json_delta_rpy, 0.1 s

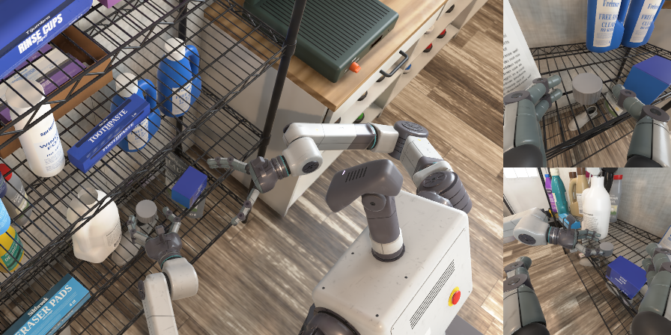R 613 37 162, 45 84 -29, 88 -47 0, 126, tips 0 -89 137, 12 88 137, -12 88 138. L 733 177 47, 86 -40 -31, -42 -91 0, 76, tips 0 47 145, 12 -46 147, -12 -46 147. Camera 205 648 1517, 25 -45 -85, -75 -65 12

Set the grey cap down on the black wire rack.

{"left": {"position": {"x": -14.4, "y": 7.0, "z": 10.5}, "rotation": {"roll": 0.3, "pitch": 0.9, "yaw": 0.8}}}
